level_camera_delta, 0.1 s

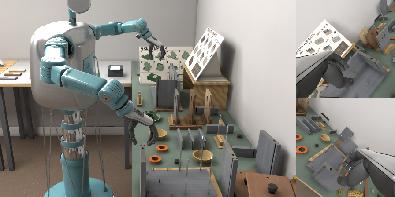R -13 563 1026, 0 100 0, 100 0 4, 35, tips 15 22 124, 21 72 125, 4 71 125. L 59 485 1957, 0 100 0, -99 0 11, 35, tips 15 -22 125, 21 -72 125, 4 -72 125. Base. Camera 788, 1 36 93, 100 -2 0

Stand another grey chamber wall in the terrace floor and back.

R502530496500500500501t500500500i500500500m500499500 L500500500500500500499t500500500i500500500m500500500 B500500500
